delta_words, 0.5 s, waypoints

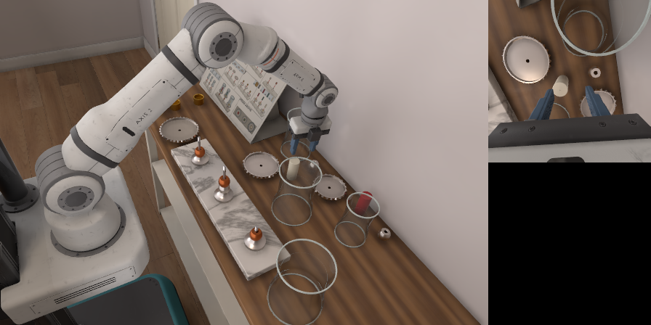R 223 746 830, -3 100 9, 96 0 29, 54. Base. Camera 865, 4 70 71, 100 -6 0

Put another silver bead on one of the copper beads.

R right 58 down 40 away 32 tipaway 16 tipleft 5 B500500500
